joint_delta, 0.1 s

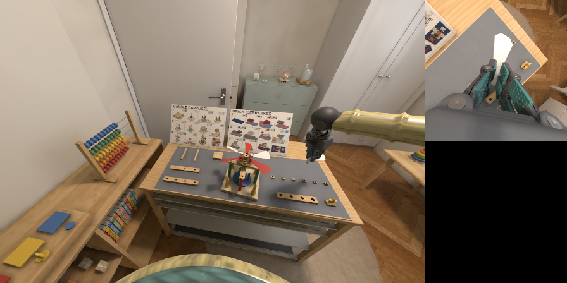R joints 121 50 57 112 86 81 -69, 743 -300 234, 22 -26 -94, -80 -61 -2, 11. Torso joints 589. Base. Camera 133 24 701, 76 22 -61, 28 -96 0

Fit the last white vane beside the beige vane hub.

R508435513484568570713495 B500500500
